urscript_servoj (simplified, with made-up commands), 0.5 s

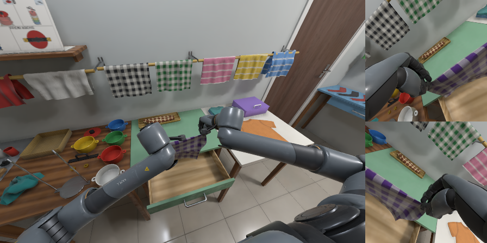R joints 9 77 -21 138 36 -66 61, 513 -253 1049, 10 1 -99, 99 1 10, 0, tips 18 43 122, 24 58 124, 6 54 123, -14 43 57. L joints 41 20 -55 118 6 -102 68, 513 -35 1047, 11 0 -99, -99 1 -11, 0, tips 17 -42 122, 24 -57 124, 6 -53 123, -14 -43 57. Torso joints 723. Base. Head -17 40. Camera 132 -26 1487, 73 -23 -64, -30 -95 0
right: servoj([0.1542, 1.3471, -0.3686, 2.4091, 0.6315, -1.1586, 1.0646])
right: rq_move(255)
right: set_thumb([0.018, 0.043, 0.122])
right: set_index([0.024, 0.058, 0.124])
right: set_middle([0.006, 0.054, 0.123])
right: set_ring([-0.014, 0.043, 0.057])
left: servoj([0.7118, 0.3578, -0.9627, 2.0591, 0.1022, -1.7859, 1.1949])
left: rq_move(255)
left: set_thumb([0.017, -0.042, 0.122])
left: set_index([0.024, -0.057, 0.124])
left: set_middle([0.006, -0.053, 0.123])
left: set_ring([-0.014, -0.043, 0.057])
set_torso([0.723])
set_base([0.000, 0.000, 0.0000])
set_head([-0.3016, 0.6987])

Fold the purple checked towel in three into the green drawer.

right: servoj([0.1898, 1.3369, -0.3855, 2.3886, 0.6395, -1.1638, 1.0560])
right: set_thumb([0.020, 0.063, 0.113])
right: set_index([0.023, 0.045, 0.120])
right: set_middle([0.006, 0.046, 0.119])
right: set_ring([-0.013, 0.042, 0.057])
left: servoj([0.7244, 0.3504, -0.9486, 2.0360, 0.1071, -1.7768, 1.1823])
left: rq_move(254)
left: set_thumb([0.020, -0.063, 0.112])
left: set_index([0.023, -0.045, 0.120])
left: set_middle([0.006, -0.045, 0.119])
left: set_ring([-0.013, -0.042, 0.057])
set_base([0.000, 0.000, 0.0003])
